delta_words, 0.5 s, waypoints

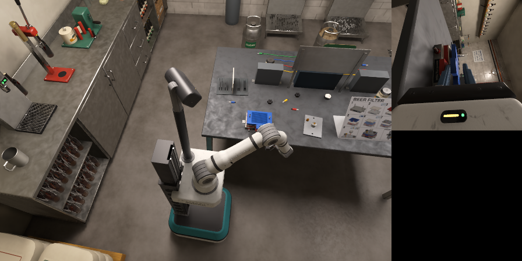R 358 1417 881, -58 6 81, 2 -100 9, 29. Base. Camera 1493, -5 85 53, 100 6 0

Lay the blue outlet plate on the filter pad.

R right 14 up 2 near 20 close 1
